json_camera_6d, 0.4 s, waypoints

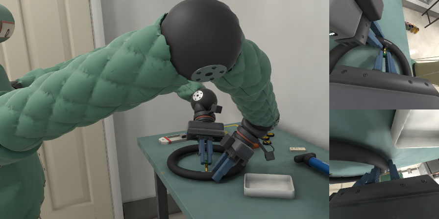R 145 183 936, -59 79 15, 7 23 -97, 24. L 123 151 982, -3 85 -52, -99 -8 -8, 9. Camera 426, -6 -97 -24
{"right": {"position": [0.145, 0.183, 0.936], "rotation": [0.805, 0.563, 0.190, 0.066, 0.233, -0.970], "gripper": 0.024}, "left": {"position": [0.123, 0.151, 0.982], "rotation": [0.107, -0.516, -0.850, -0.994, -0.082, -0.076], "gripper": 0.009}}

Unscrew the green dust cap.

{"right": {"position": [0.145, 0.183, 0.936], "rotation": [0.806, 0.561, 0.191, 0.067, 0.234, -0.970], "gripper": 0.000}, "left": {"position": [0.123, 0.130, 0.990], "rotation": [0.104, -0.516, -0.850, -0.994, -0.080, -0.073], "gripper": 0.000}}
